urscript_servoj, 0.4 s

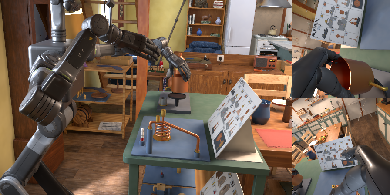R joints 57 72 -8 124 93 -74 86, 389 -235 445, 22 83 -52, 96 -27 -1, 96, tips 15 -12 123, 21 106 124, 4 106 125, -13 107 122, -28 104 102. L joints 83 62 -72 93 79 -59 -21, 566 330 214, 28 24 -93, -69 72 -2, 92, tips 14 7 124, 21 -101 126, 4 -98 126, -12 -97 122, -28 -96 107. Torso joints 362. Base. Camera 463 -1359 609, -5 95 -30, 100 6 3
servoj([0.9966, 1.2494, -0.1456, 2.1676, 1.6252, -1.2846, 1.5056]) # right
rq_move(0) # right
set_thumb([0.015, -0.012, 0.123]) # right
set_index([0.021, 0.106, 0.124]) # right
set_middle([0.004, 0.106, 0.125]) # right
set_ring([-0.013, 0.107, 0.122]) # right
set_little([-0.028, 0.104, 0.102]) # right
servoj([1.4548, 1.0772, -1.2639, 1.6315, 1.3762, -1.0292, -0.3601]) # left
rq_move(11) # left
set_thumb([0.014, 0.007, 0.124]) # left
set_index([0.021, -0.101, 0.126]) # left
set_middle([0.004, -0.098, 0.126]) # left
set_ring([-0.012, -0.097, 0.122]) # left
set_little([-0.028, -0.096, 0.107]) # left
set_torso([0.362])
set_base([0.000, 0.000, 0.0000])

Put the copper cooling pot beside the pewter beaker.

servoj([0.9962, 1.2502, -0.1446, 2.1674, 1.6258, -1.2841, 1.5052]) # right
servoj([1.3752, 1.1606, -1.2532, 1.5841, 1.4206, -0.9522, -0.4619]) # left
rq_move(50) # left
set_thumb([0.014, -0.021, 0.128]) # left
set_index([0.020, -0.086, 0.129]) # left
set_middle([0.004, -0.084, 0.125]) # left
set_ring([-0.013, -0.096, 0.123]) # left
set_little([-0.028, -0.097, 0.106]) # left
